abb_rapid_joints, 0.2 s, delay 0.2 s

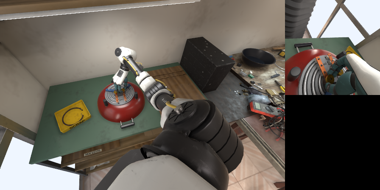R joints 36 33 67 66 -111 -90, 471 -388 143, 0 0 -100, -1 100 0, 20, tips 15 29 125, 24 63 125, 7 64 125, -10 40 66, -22 39 59. Torso joints 455. Base. Head -51 51. Camera 40 -65 732, 40 -49 -78, -78 -63 0
MoveAbsJ [35.9,32.9,67.3,65.9,-110.6,-90.4], vmax, fine, tool0;
g_MoveTo 19.8;
Set_thumb [14.9,28.6,124.9];
Set_index [23.7,62.6,125.3];
Set_middle [6.6,64.2,125.1];
Set_ring [-9.8,39.9,65.7];
Set_little [-21.7,39.3,59.3];
Set_torso [455.0];
Set_base [0.0,0.0,0.0];
Set_head [-51.0,50.9];

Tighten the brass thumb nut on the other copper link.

MoveAbsJ [33.5,34.2,70.3,68.1,-107.6,-85.4], vmax, fine, tool0;
g_MoveTo 2.8;
Set_thumb [15.9,41.9,121.3];
Set_index [22.8,58.1,123.4];
Set_middle [5.7,60.0,123.5];
Set_ring [-9.8,39.9,62.7];
Set_little [-20.7,39.3,57.3];
